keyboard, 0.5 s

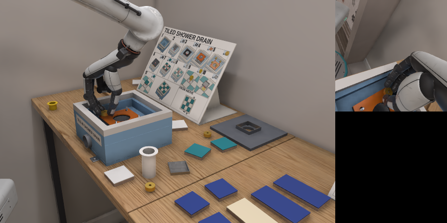R -188 393 888, 1 100 0, -94 1 34, 15, tips 21 48 176, 33 85 177, 9 84 178, -14 57 91, -30 56 82. Base. Camera 492, 0 41 91, 100 -1 0

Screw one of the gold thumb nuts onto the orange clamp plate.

> a2 e49 x15 thumb 0 1 0 index 0 -1 0 ring 0 1 -6 little 0 2 -5
